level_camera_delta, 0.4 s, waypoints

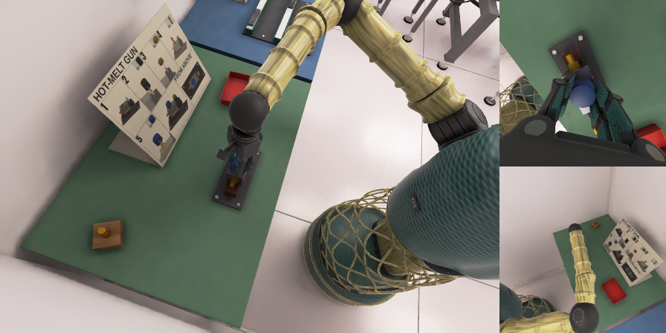R 53 707 379, 0 100 0, -49 0 87, 37. Camera 825, 10 88 46, 99 -12 0

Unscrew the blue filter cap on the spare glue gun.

R502499501501500499514
